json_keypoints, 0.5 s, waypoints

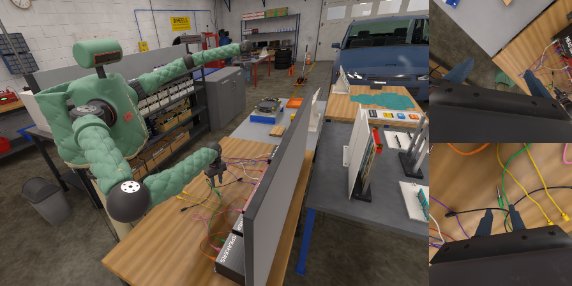R 630 -199 79, 0 0 -100, -80 -60 0, 36. L 839 494 468, -1 0 -100, 18 -98 0, 110. Base. Camera 755 -1054 814, -12 86 -49, 99 8 -10
{"right": {"points": [629.4, -198.6, 199.4, 651.7, -181.9, 79.4, 607.3, -215.4, 79.4]}, "left": {"points": [839.3, 494.3, 588.2, 850.1, 430.2, 468.2, 827.0, 558.1, 468.1]}, "base": [0.0, 0.0, 0.000]}

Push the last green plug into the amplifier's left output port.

{"right": {"points": [627.6, -192.1, 174.1, 647.0, -177.8, 54.1, 608.1, -206.8, 54.2]}, "left": {"points": [839.2, 494.2, 588.4, 850.0, 430.1, 468.4, 826.9, 558.0, 468.3]}, "base": [-0.1, 0.0, 0.000]}
